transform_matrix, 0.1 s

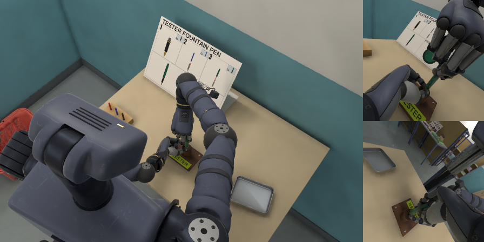R 491 8 140, 0 1 -100, -94 -35 0, 0, tips 17 39 124, 26 57 126, 5 51 123, -10 43 56, -22 42 51. L 486 12 64, 58 -65 -50, -75 -67 0, 0, tips 14 -38 123, 16 -57 125, 7 -45 63, -10 -43 56, -22 -42 51. Base. Camera -85 -262 1274, 47 24 -85, 45 -89 0
right matrix: 0.351 -0.936 -0.002 0.491 -0.936 -0.351 0.012 0.008 -0.012 -0.002 -1.000 0.140; gripper: 0.000; thumb: 0.017 0.039 0.124; index: 0.026 0.057 0.126; middle: 0.005 0.051 0.123; ring: -0.010 0.043 0.056; little: -0.022 0.042 0.051
left matrix: 0.331 -0.746 0.578 0.486 -0.374 -0.666 -0.645 0.012 0.866 -0.002 -0.500 0.064; gripper: 0.000; thumb: 0.014 -0.038 0.123; index: 0.016 -0.057 0.125; middle: 0.007 -0.045 0.063; ring: -0.010 -0.043 0.056; little: -0.022 -0.042 0.051
base: 0.000 0.000 0.000

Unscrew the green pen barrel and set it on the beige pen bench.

right matrix: 0.471 -0.882 -0.006 0.491 -0.882 -0.471 -0.001 0.006 -0.002 0.006 -1.000 0.140; thumb: 0.018 0.049 0.121; index: 0.024 0.050 0.124; middle: 0.005 0.049 0.122; ring: -0.011 0.043 0.055
left matrix: 0.331 -0.747 0.577 0.486 -0.374 -0.665 -0.647 0.010 0.867 -0.002 -0.499 0.065; thumb: 0.022 -0.072 0.105; index: 0.024 -0.020 0.104
